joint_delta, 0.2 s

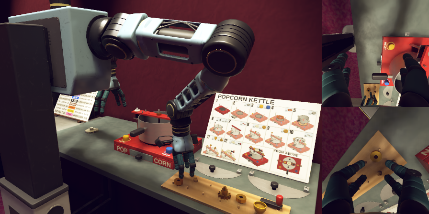R joints 49 87 -103 133 41 -57 19, 246 -326 888, 5 -6 -100, 72 70 -1, 41, tips 19 -29 131, 19 28 131, -19 28 131, -19 -28 131. L joints 81 35 -95 134 -102 88 100, 286 65 1052, 0 0 -100, 100 0 0, 112, tips 19 66 131, 19 -66 131, -19 -66 131, -19 66 131. Torso joints 840. Base. Camera -400 -687 1301, 79 56 -25, 57 -82 -1

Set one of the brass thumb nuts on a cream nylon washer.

R473456485446462537523501t500499500i500501500m500501500r500499500 Lt500500500i500500500m500500500r500500500
